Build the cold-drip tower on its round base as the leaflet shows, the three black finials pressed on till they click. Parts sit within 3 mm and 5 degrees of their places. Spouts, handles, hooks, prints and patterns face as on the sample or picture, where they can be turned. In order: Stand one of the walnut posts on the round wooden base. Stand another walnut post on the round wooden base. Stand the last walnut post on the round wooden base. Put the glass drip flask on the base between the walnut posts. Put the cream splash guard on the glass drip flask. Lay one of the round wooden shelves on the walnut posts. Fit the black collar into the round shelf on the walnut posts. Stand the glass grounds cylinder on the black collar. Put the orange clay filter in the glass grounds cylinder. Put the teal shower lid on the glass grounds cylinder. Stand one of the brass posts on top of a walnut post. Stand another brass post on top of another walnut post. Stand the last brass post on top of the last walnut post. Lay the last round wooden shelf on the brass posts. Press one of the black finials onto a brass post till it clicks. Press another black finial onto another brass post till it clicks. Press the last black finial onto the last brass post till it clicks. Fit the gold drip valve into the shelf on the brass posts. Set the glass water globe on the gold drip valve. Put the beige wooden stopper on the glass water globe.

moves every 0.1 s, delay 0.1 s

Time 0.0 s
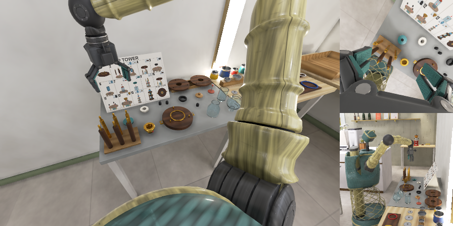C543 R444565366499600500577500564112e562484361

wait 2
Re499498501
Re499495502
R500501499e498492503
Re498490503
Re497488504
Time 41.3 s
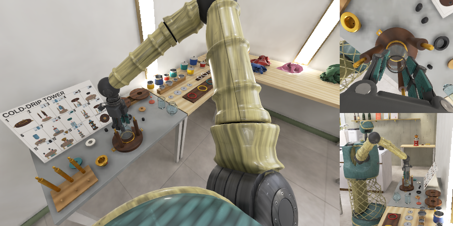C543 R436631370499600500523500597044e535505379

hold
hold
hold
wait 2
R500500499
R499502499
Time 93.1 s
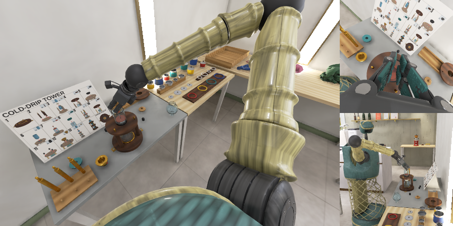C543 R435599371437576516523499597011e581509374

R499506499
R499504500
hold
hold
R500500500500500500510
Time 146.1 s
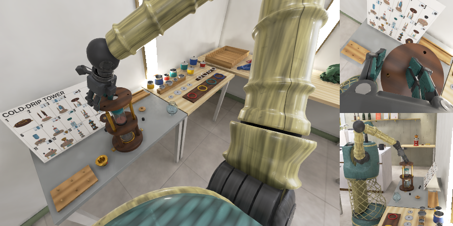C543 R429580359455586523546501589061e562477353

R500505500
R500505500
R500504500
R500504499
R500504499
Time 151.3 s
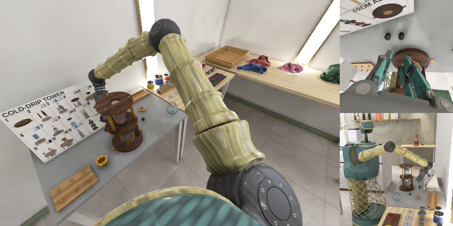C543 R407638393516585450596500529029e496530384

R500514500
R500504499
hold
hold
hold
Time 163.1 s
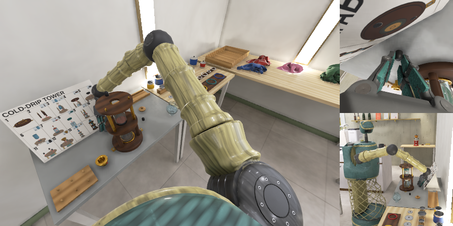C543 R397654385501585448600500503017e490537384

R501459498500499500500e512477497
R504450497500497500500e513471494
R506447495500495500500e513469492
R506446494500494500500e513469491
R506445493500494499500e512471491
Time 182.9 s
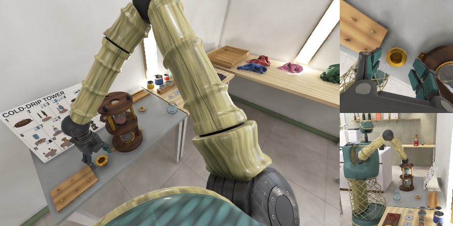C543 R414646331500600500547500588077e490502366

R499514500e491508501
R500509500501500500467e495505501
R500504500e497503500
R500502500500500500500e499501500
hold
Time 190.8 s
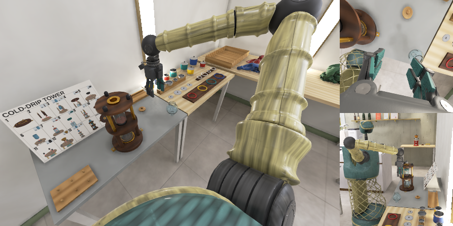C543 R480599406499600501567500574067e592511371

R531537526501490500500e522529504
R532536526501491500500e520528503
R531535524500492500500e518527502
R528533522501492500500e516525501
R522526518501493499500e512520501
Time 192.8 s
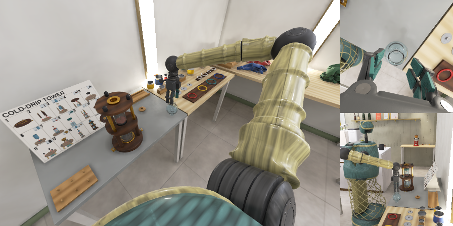C543 R505628426499600500547500588067e607534374

R500515500
R499519499501500500500
R499516499
R500509499500500500467
R500504500500500500500
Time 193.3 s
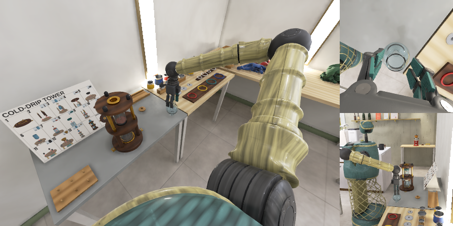C543 R505636426500600501547499588067e605535375

hold
hold
hold
R500500499
R500499499
R500494499
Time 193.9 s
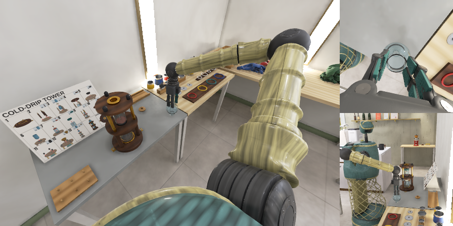C543 R505636426500600501547499588046e605535375

R498486499e503499498
R494474495e503494496
R488463490e500487495
R481457484e494481496
R476456480e489477497
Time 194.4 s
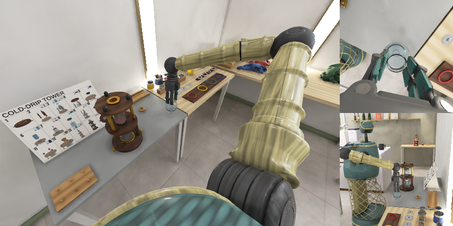C543 R502627424499600501547499588046e606532373

R473458478e486475497
R472458478e484474497
R472459477e484474496
R472459477e483475496
R472459477e482474495
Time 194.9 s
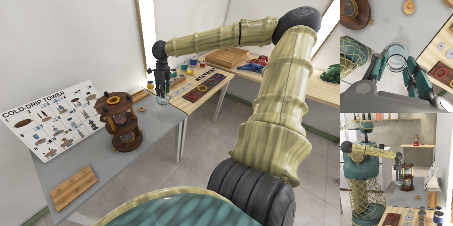C543 R489604413500600501547499588046e599519372

R472459478e480473494
R472459478e480474494
R472459477e480475493
R472459477e479475492
R472459477e478475491
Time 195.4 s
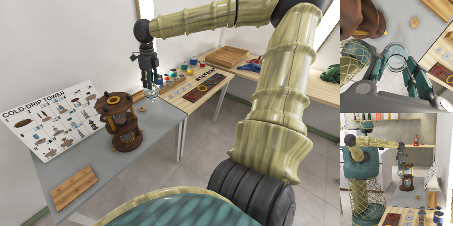C543 R474582401500600501547499588046e588505368

R472459477e478475491
R472460477e478476490
R473461478e477477489
R474463479e478479489
R478469482e481483491
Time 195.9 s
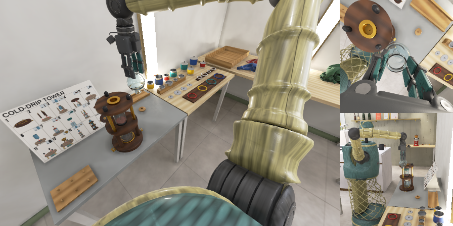C543 R459561389500600501547499588046e576491363

R483479485e485487493
R484489487e486491496
R482496486e484492497
R474500480e476490497
R468501474e470488496
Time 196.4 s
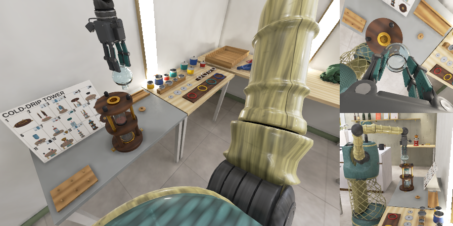C543 R450551381499600501547500588046e567484359

R470508476e472491497
R478514482e478496500
R489517490
R497514497
R500508499
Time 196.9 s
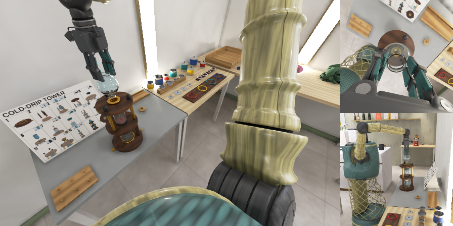C543 R436556370500600501547499588046e554480358

hold
hold
hold
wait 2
R501500500
hold
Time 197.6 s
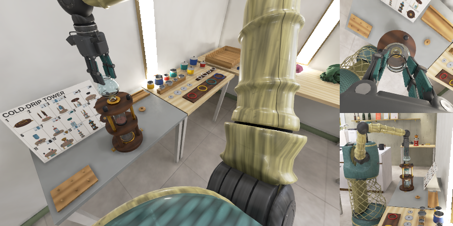C543 R436558370499600501547500588046e554481359

hold
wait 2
R500500500
R500501500
R500503499
R500505499
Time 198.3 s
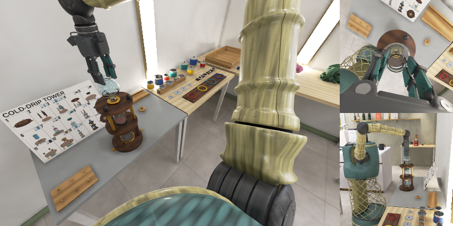C543 R436559370499600501547500588046e554481359

R500505499
R500505500
R500507500
R499508500
R499507499
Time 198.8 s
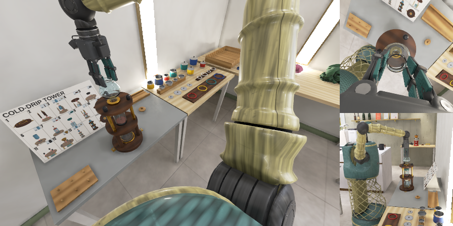C543 R436561370499600501547499588046e554481360

R499508499
R500508499
R500508500
R500508500e499505505
R500509499
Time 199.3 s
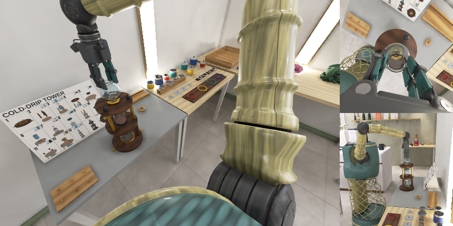C543 R436564370499600501547499588046e554482360

R499500500500500500500
hold
hold
hold
hold
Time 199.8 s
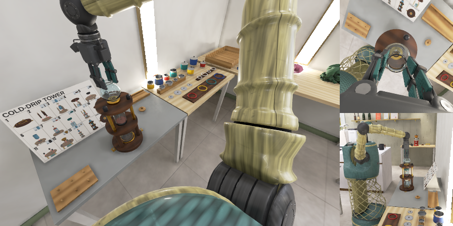C543 R436564370499600501547499588046e554482360

hold
R500500499499500500500
R501500499
R502500499
hold
R500500499500500499512
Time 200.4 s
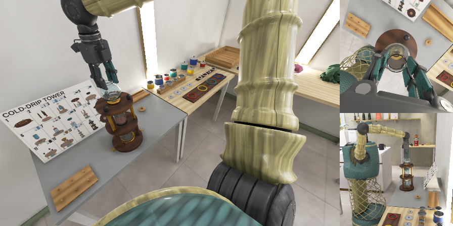C543 R437564370499600501547500588046e554482360

hold
hold
hold
R500499500
R500494500
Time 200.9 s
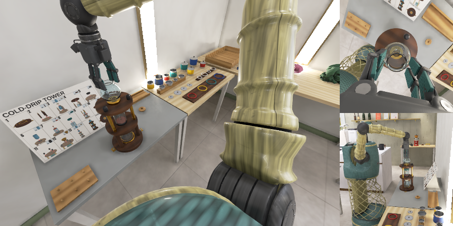C543 R437564370500600501547499588058e554482360

R500488500
R500480503
R501476509500500500496
R503483522
R506495535499500500493e505511510
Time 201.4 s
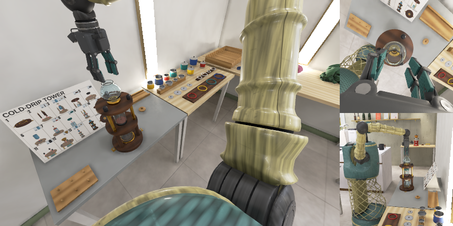C543 R437556372500600501547499589058e555480358

R507507543e504516515
R507516543e502516515
R505524535e500514514
R504530527501500500493e500514514
R504537524e499516514
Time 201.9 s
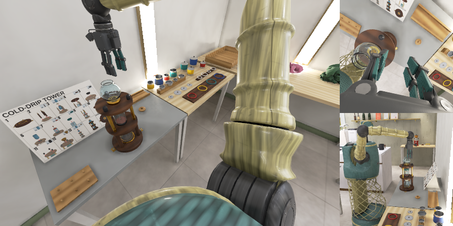C543 R441562393500600499546501589048e556488365

R505543526e498518515
R504546526e497519516
R504546525501500500497e496519516
R504546523e495520515
R504546523e495521515
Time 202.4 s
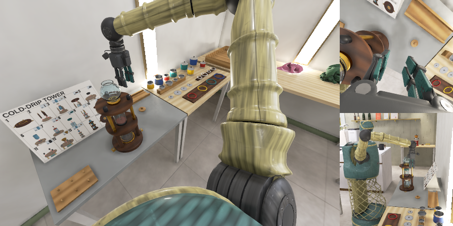C543 R443586407500600500547500589043e555498374

R504547523
R504547522500501500496
R504547522e493522514
R504546522500500501500e493525515
R504546523e493524514
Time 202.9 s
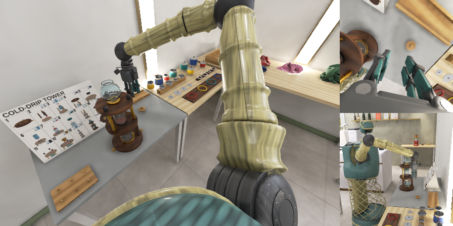C543 R445612420500600499547500588039e550509382

R504546523501500500497e491524513
R503547522501500500500e490525513
R503546522e490525512
R504543521e490524511
R503537518e491522509
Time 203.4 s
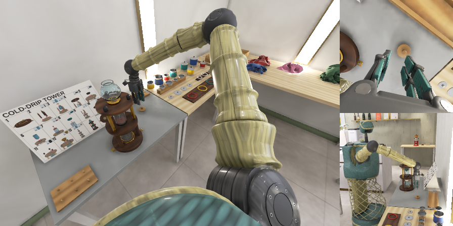C543 R447637432500600500547500588036e545522389

R502526512
R501515507500500500497
R501506503500500500497
hold
hold
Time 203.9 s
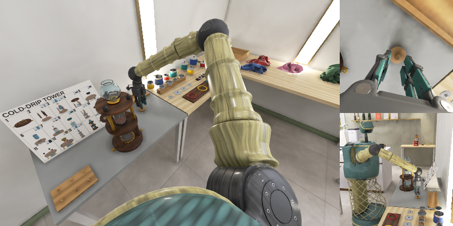C543 R448647438500600499547501588033e541530392

hold
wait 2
R498503501501500501500
R498508502
R498515501
R499519500
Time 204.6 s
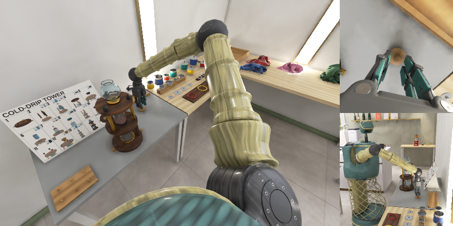C543 R448649438499600500547500588033e541531392

R499516500
R499509500501500500467
R500504499
R500502499
hold
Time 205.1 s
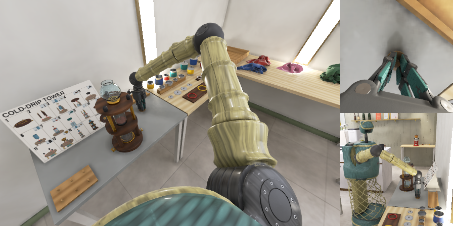C543 R447656438499600501547500588012e538533393

hold
hold
R500500500
R500495499
R500487499e506496499
R499473495e510489496
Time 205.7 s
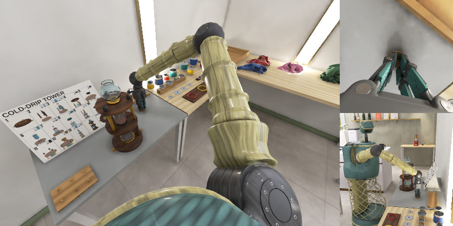C543 R448655438499600501547500588011e539533393

R498461489e511481493
R497454482e511474490
R496452478e511473489
R495452476e511473488
R495452475e511474487
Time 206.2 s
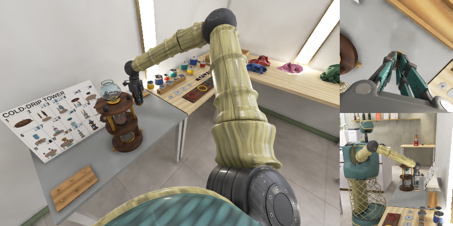C543 R446633430499600501547499588011e545523389

R496452474e510475487
R496453473e510476486
R495453473e509476486
R495453474e508477486
R495452474e507477485
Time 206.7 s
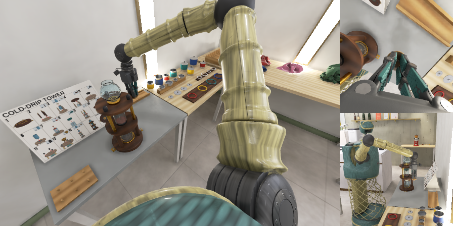C543 R444608416499600501547499588011e551509381

R495452474e507478485
R495452474e506479485
R495453473e505479484
R495453473e504480484
R495453473e504480484
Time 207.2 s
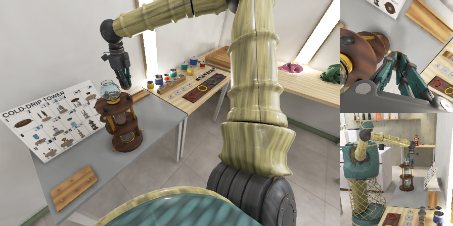C543 R442582402499600501547499588011e555497373

R495453473e503481484
R495454472e502481483
R495456473e501482484
R495460472e500483484
R494469466e499484484
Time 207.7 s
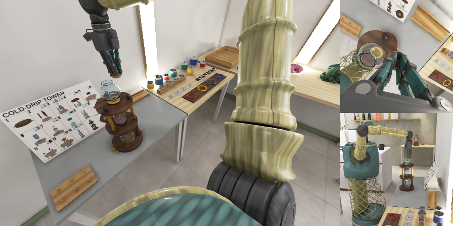C543 R439558388499600501547499588011e556486364

R493479460e497485485
R493494463e496489490
R494506472
R497514485
R499514495
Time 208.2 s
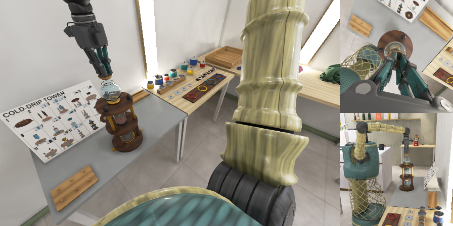C543 R436553370500600501547499588011e555480358

R500508499
hold
hold
R500500500
R500502500
R500503500
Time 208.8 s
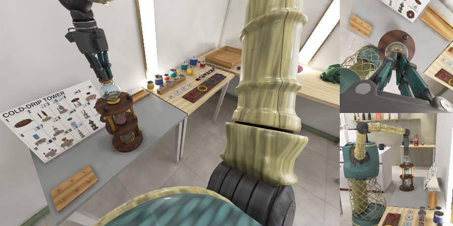C543 R436556370499600501547500588011e555480358

R500504500
R500504500
R500504500
R500505499
R500505499
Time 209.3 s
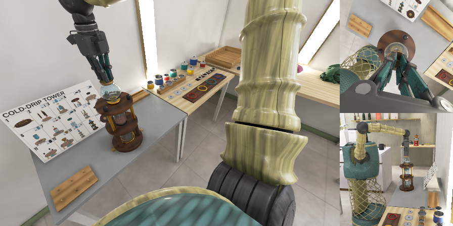C543 R436558370499600501547500588011e555480358

R500506499
R500506500
R499506500
R500500500
hold
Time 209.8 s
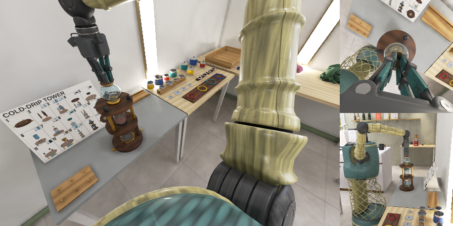C543 R436559370499600501547500588011e554480359

hold
hold
hold
hold
R499500500500500500514
hold
